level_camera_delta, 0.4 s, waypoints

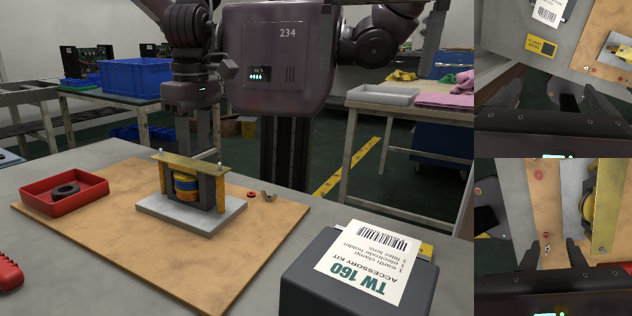R -83 194 569, 0 100 0, -54 0 -84, 44. L 179 37 431, 0 100 0, -94 0 34, 110. Base. Camera 288, 0 36 93, 100 1 0

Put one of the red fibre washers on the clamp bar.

R499562521501500500500 L500501499 B500500500
